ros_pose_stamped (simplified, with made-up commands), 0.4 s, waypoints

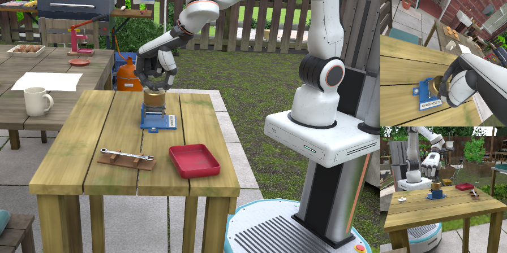R 600 -178 107, -1 0 -100, 46 -89 -1, 0, tips 25 53 154, 26 78 156, 10 62 96, -14 58 86, -31 57 78. Base. Camera 1139 784 477, -53 -75 -40, -83 55 6
pose: {position: {x: 0.6003, y: -0.1776, z: 0.1066}, orientation: {x: -0.971, y: -0.239, z: 0.007, w: 0.001}}
gripper: {position: 0.0000}
thumb: {thumb_x: 0.0247, thumb_y: 0.0529, thumb_z: 0.1543}
index: {index_x: 0.0261, index_y: 0.0784, index_z: 0.1559}
middle: {middle_x: 0.0095, middle_y: 0.0621, middle_z: 0.0964}
ring: {ring_x: -0.0141, ring_y: 0.0580, ring_z: 0.0859}
little: {little_x: -0.0306, little_y: 0.0570, little_z: 0.0780}
base: {forward: 0.0000, left: 0.0000, turn_left: 0.000}

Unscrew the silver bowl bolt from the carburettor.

pose: {position: {x: 0.6010, y: -0.1786, z: 0.1067}, orientation: {x: -0.890, y: -0.456, z: 0.001, w: 0.001}}
thumb: {thumb_x: 0.0247, thumb_y: 0.0573, thumb_z: 0.1523}
index: {index_x: 0.0272, index_y: 0.0728, index_z: 0.1540}
middle: {middle_x: 0.0095, middle_y: 0.0631, middle_z: 0.0904}
ring: {ring_x: -0.0144, ring_y: 0.0596, ring_z: 0.0809}
little: {little_x: -0.0308, little_y: 0.0589, little_z: 0.0731}
